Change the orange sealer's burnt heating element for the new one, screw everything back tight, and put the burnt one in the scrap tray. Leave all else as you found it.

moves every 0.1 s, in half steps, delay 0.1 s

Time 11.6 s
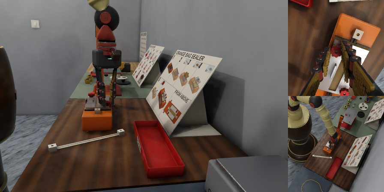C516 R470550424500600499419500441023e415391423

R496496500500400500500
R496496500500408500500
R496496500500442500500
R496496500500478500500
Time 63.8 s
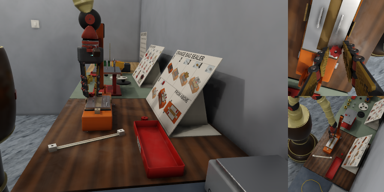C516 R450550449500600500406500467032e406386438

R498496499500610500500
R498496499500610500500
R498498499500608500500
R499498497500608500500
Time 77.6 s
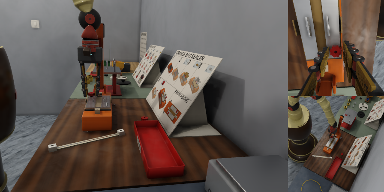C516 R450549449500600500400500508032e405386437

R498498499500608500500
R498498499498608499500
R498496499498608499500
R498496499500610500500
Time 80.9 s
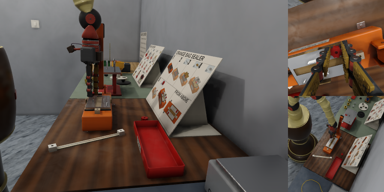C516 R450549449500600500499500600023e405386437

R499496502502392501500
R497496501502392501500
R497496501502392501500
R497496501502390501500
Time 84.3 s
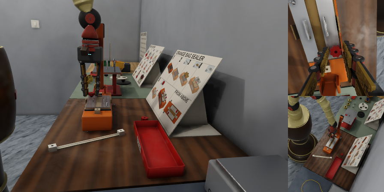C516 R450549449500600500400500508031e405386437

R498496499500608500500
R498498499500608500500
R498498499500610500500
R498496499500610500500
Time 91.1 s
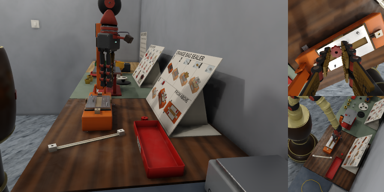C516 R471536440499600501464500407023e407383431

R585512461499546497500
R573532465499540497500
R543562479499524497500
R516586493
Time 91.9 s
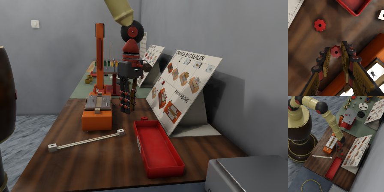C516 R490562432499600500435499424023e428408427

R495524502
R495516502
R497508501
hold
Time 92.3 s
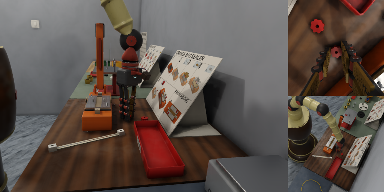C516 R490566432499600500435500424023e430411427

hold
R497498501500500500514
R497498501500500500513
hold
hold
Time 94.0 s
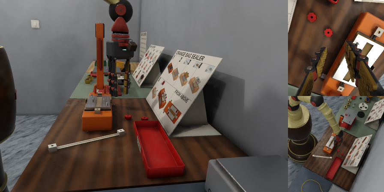C516 R478542434500600500417500445045e415391427

R412482516499560502500
R431486511499546502500
R456490508499530502500
R477496504501514503500
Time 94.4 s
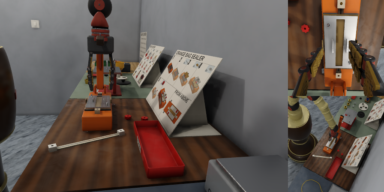C516 R461539436501600500401501483058e404382429

hold
hold
R498498499500500500500
hold
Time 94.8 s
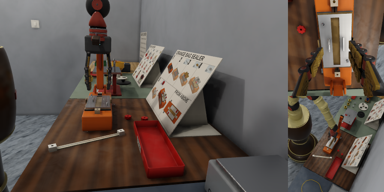C516 R460539437500600500401500485058e404382429

hold
hold
hold
R497512501
R497526501
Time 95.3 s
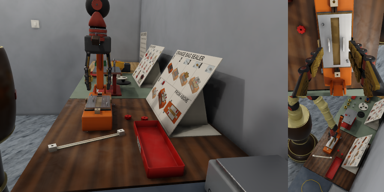C516 R460539437500600500401500485058e404382429

R498534499
R500534500
R496532499
R496524500
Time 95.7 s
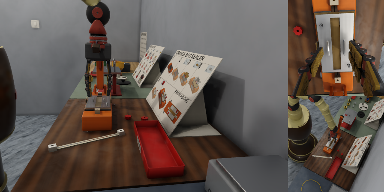C516 R460547437500600500401500485058e409388430

R496512500
hold
hold
R500496500500500500479
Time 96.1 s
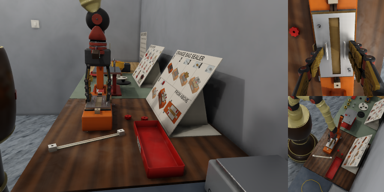C516 R460550437500600500401500485058e410389430

hold
hold
hold
hold
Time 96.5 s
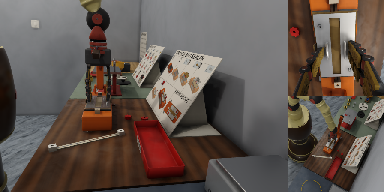C516 R460550437500600500401500485052e410389430

hold
hold
hold
R498494499500500500504
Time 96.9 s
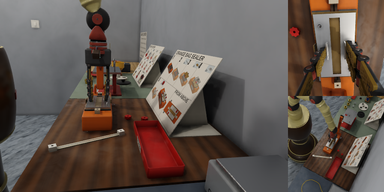C516 R460550437500600500401500485043e410389430

R498486499
R497476501
R497468501
R497464501
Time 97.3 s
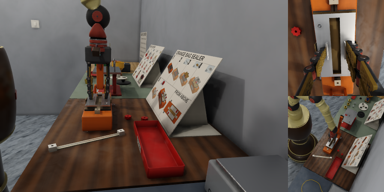C516 R460546437500600500401500485043e408386429

R498464499
R498468499
R498480499
hold
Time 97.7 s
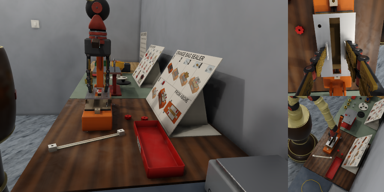C516 R460541437500600500401500485043e405383429

Re513494505
hold
hold
R502496484
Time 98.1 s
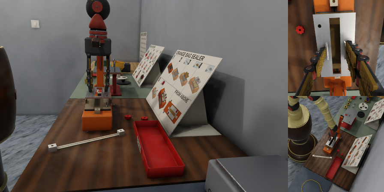C516 R460541437500600500401500485043e405382429

R508494464
R518496440
R523496421
R529496408
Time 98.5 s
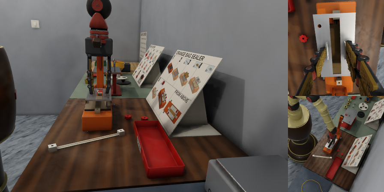C516 R464540425499600501401499485043e407383422

R531496402
R529498402
R529496402
R529496402
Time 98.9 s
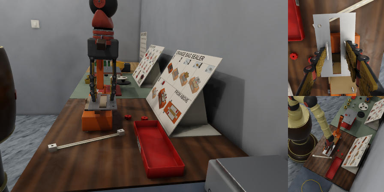C516 R471541403499600501401499485043e411386411

R529496402
R529496402
R531496402
R531496402
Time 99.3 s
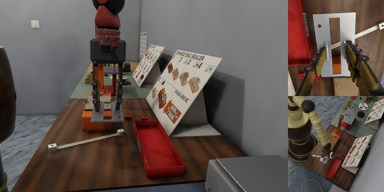C516 R478541382499600501401499485043e414391399

R527504407
R521532427
R512566453
R506584479
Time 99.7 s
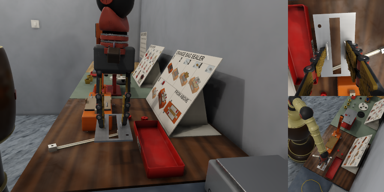C516 R483546366499600501401499485043e417396391

R500582496
R497562503
R496540505
R499522504
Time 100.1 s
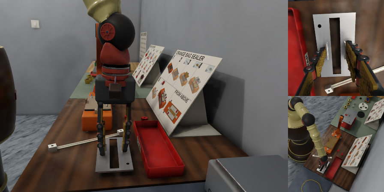C516 R484563365499600500401499485043e425410387

R497516503
hold
hold
R497498501
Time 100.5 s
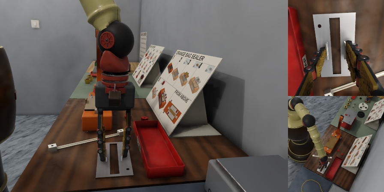C516 R484565365500600500401500485043e425412387

hold
R497498501500500500515
hold
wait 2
R497496501
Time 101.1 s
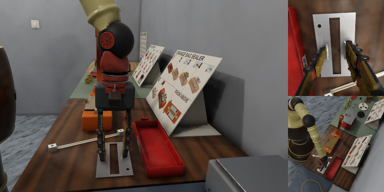C516 R484566365499600500401499485051e426412387

hold
R497492501
R497480501
R497462501
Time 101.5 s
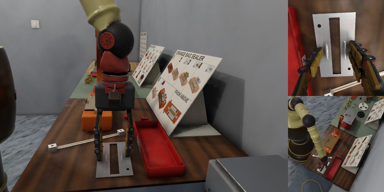C516 R484565365499600500401499485058e425411387

R497436501
R498420506500500500540
R491420529500500500540
R479436556502500501540
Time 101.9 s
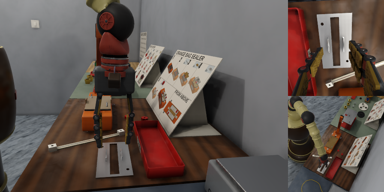C516 R483552366500600500401500485058e419400391

R472462579502500501540
R470482591500500500540
R467492597500500500540
R466492596502500501535
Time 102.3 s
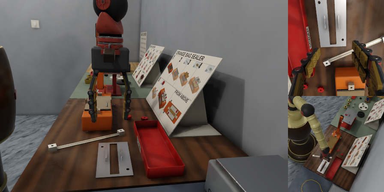C516 R479545381500600500401500485076e416393399

R466490594
R466492596
R467492597
R467492597
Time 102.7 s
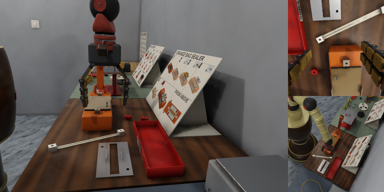C516 R472544402500600500401500485111e412388410

R468490595
R466492594
R469492589
R473492582500500500500
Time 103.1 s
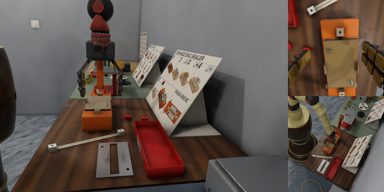C516 R464543422500600500401500485111e408385421

R480494561
R486494540
R493496519
hold
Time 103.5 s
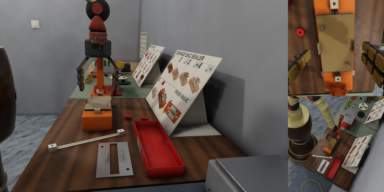C516 R460542436500600499401500485111e406383429

hold
hold
R498512499
R496526499
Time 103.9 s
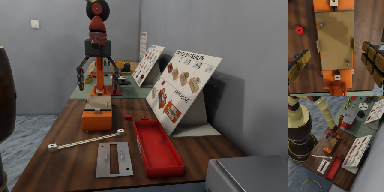C516 R460542437500600500401500485111e407384429

R496536499
R500534500
R498530499
R498524499501500498500
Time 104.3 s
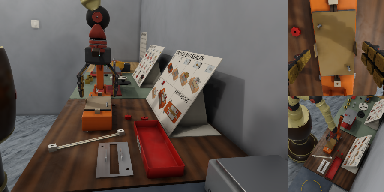C516 R460549437500600500401500485111e410388430

R498514499
hold
hold
R496496500500500500481
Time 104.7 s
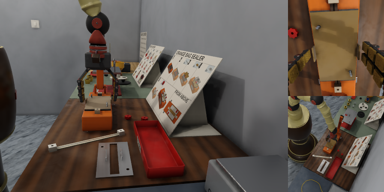C516 R460553436500600500401500485111e412391430

hold
hold
hold
hold
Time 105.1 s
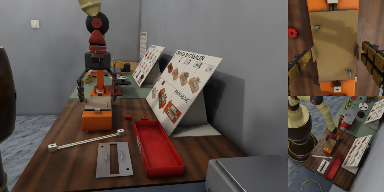C516 R460553436500600500401500485108e412391430

hold
hold
hold
R500496500
R500486500
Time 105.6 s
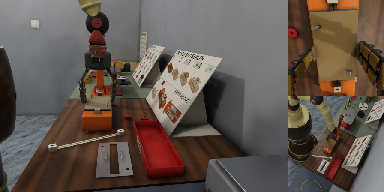C516 R460553436500600500401500485097e412391430

R498476499
R497468501
R497466501
R498466499
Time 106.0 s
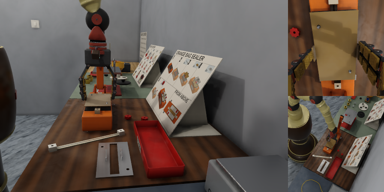C516 R460549437500600500401500485097e409387430

R498468499
R498478499
hold
hold
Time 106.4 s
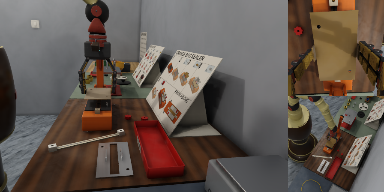C516 R460544436500600500401500485097e407384429

hold
R511496511
R527496524
R547496538
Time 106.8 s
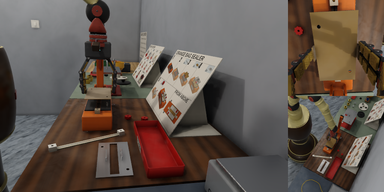C516 R461544437500600500401500485097e407385430

R561498551
R573496560
R576498563
R578498564
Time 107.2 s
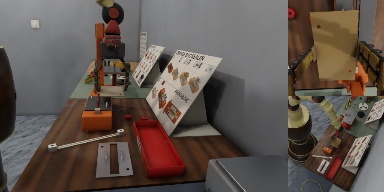C516 R476544449499600499401499485097e415392437

R575504560
R559532547
R539564531
R516582515
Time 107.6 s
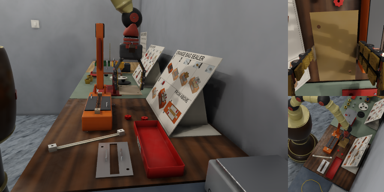C516 R490549461499600499401499485097e424404444

R503580503
R494562498
R495540496
R497522497
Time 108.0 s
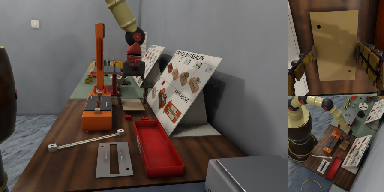C516 R492565463500600500401500485097e429413445

R496516499
hold
R497500501
hold
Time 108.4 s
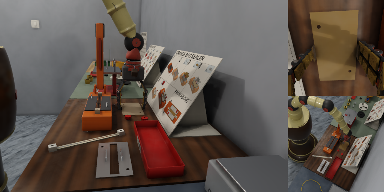C516 R492568463500600500401500485097e430415445

R498498499
R498498499500500500514
hold
R498496499
hold
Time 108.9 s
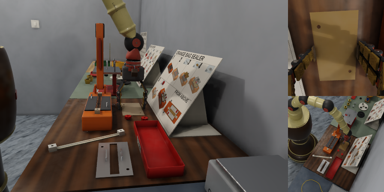C516 R492568463500600500401500485099e430415445

hold
hold
R498494499
R498482499
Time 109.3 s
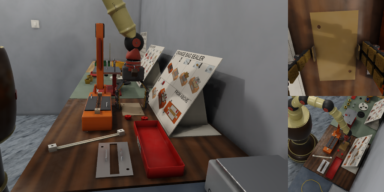C516 R492568463500600500401500485111e430415445

R498464499
R500440500
R497420497500500500460
R489412485499500502460
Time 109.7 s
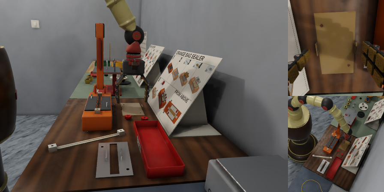C516 R492557462500600500401500485111e426407444

R480416468499500502460
R468442446
R456468426
R450482415500500500460
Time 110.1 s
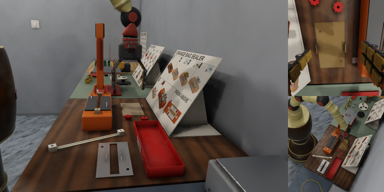C516 R486544451500600500401500485100e419395437

R453482414500500500460
R451484413499500502460
R450486415499500502460
R450486415499500502460
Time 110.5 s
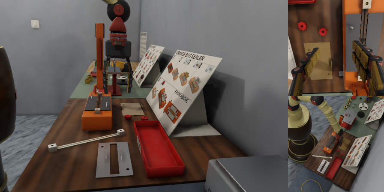C516 R476541432500600501401501485064e413388426

R449484417
R454484421
R459486430
R469490449
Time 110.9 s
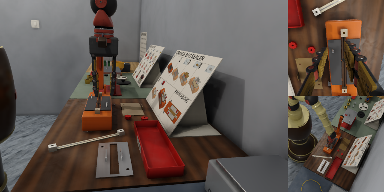C516 R466539415500600501401500485034e407383417

R479494468
R489494485
R495496496498500499500
hold
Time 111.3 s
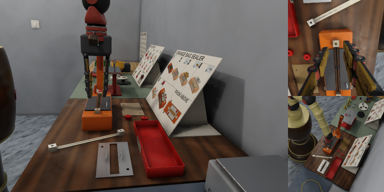C516 R464538410500600501401500485034e405382415

hold
hold
hold
R497508501
R497520501
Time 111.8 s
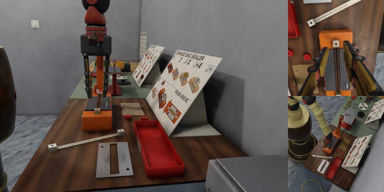C516 R464538410500600500401500485034e406383415

R497532501
R498536499
R496536500
R497530501
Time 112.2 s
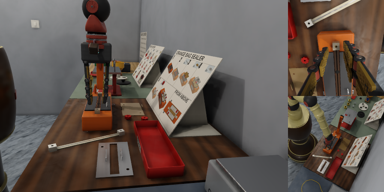C516 R464546410500600500401500485034e411388414

R496524500
R497518501
R498508499
hold
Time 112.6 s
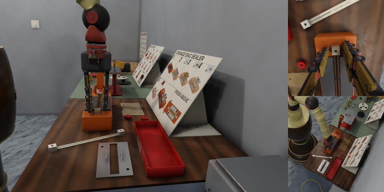C516 R464552411500600500401500485034e413391414

hold
R497496501500500500474
hold
hold
hold
